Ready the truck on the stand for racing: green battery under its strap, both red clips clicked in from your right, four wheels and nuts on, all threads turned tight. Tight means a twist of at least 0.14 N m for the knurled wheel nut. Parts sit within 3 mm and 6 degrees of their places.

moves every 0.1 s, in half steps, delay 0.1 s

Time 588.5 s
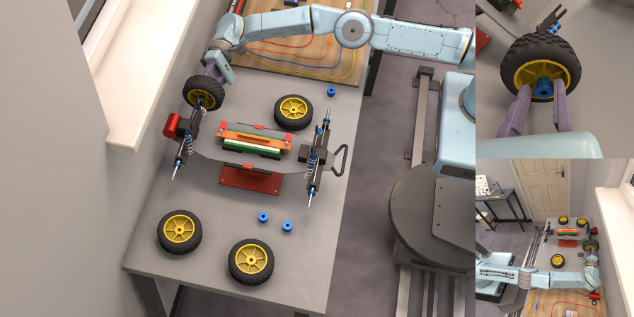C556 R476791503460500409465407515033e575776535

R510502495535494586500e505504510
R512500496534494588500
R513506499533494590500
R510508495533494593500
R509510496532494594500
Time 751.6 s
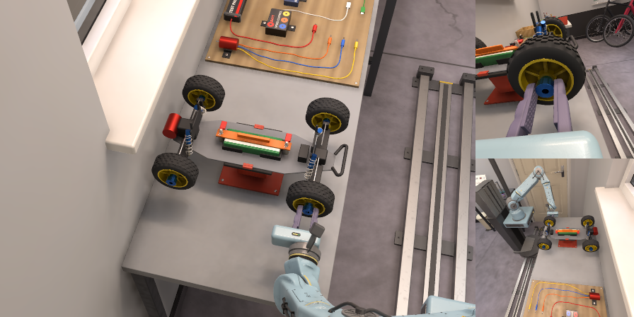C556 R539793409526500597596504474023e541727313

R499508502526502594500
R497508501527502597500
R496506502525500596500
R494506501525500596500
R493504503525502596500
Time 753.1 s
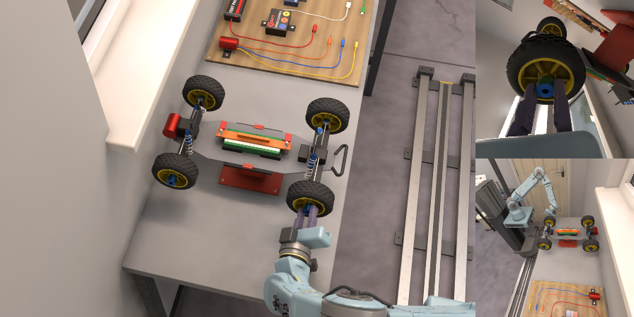C556 R534795411526499597426564520023e540727320

R497506501494500479500
R501508498485500447500
R508508498477500415500
R512506496474500401500
R512504496474500401500
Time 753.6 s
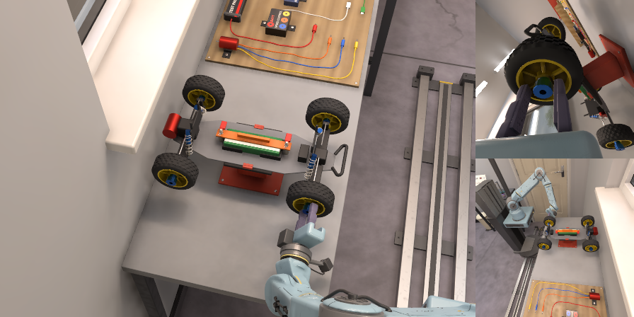C556 R535797411526499596464593510033e539729319

R513502494473500400500
R514498497473500400500
R514494497474500401500
R511494498475500404500
R509492497474500401500
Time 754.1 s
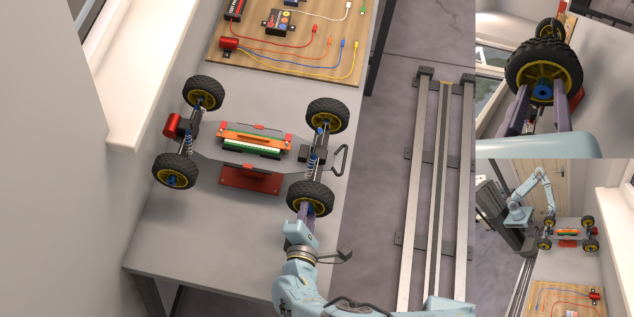C556 R539796410526499596552584486033e539729316

R509490497474500401500
R507488497475500407500
R503486499474500409500
R500486500474500409500
R500486500475500407500
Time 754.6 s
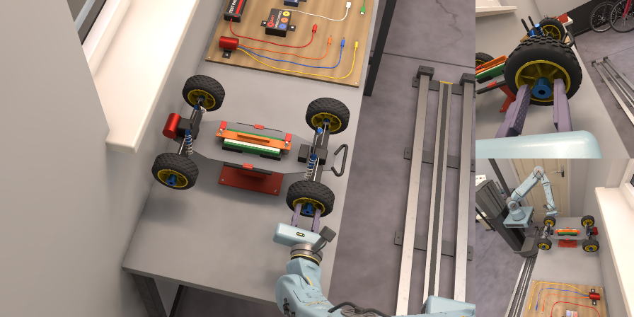C556 R540793409527500596596507474033e541728313

R497488501476500410500
R494488501474500409500
R493490503476500410500
R492490502476500410500
R490494501477500415483
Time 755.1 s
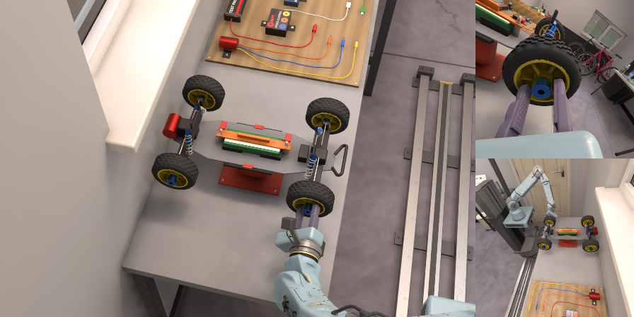C556 R539790409527499596565427481033e542727311

R492498502482500440500
R494504501492500473500
R502504501508500524500
R508504498520500568500
R508506498525500589500
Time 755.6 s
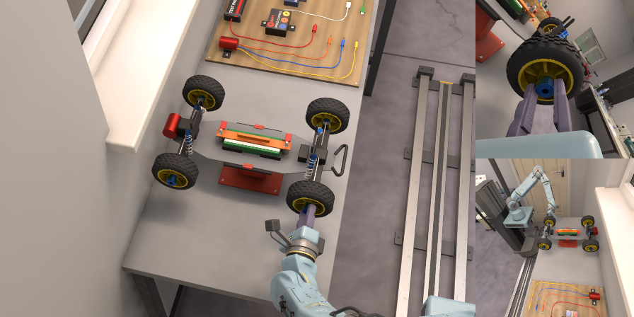C556 R538791410526500597549414486024e542727311

R508506498525500593500
R507508500525500593490
R506508499525502593500
R504508501526502591500e497500512
R502510501526502591500
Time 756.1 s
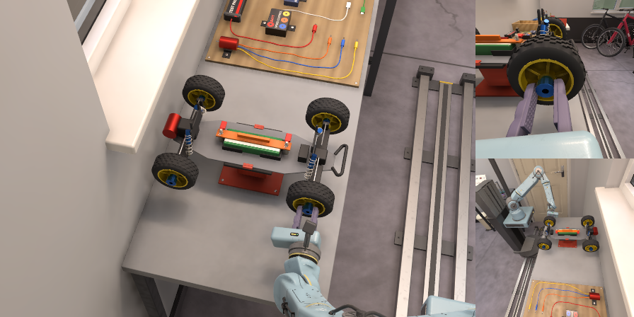C556 R539793409526500597596486474023e541728312

R502510501525502596500
R499510502526500594500
R496508502526500594500
R496508502525502596500
R493506503526500599500
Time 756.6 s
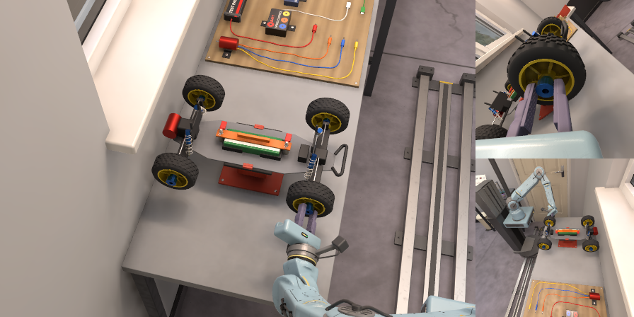C556 R538795410526499597569570482023e540729315

R493504503526500599500
R492502504526502599500
R491500503526500601500
R491498503526500601500
R491496503526500601500
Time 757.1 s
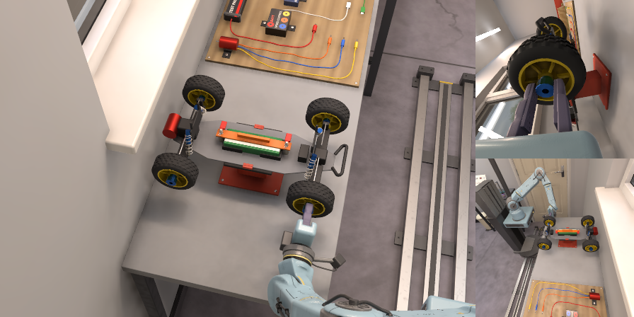C556 R536796410526499597484598505023e539729317

R493494503526500599500
R493496503521500584510
R494500501509500537500
R497504501496500485500
R503508499483500438500
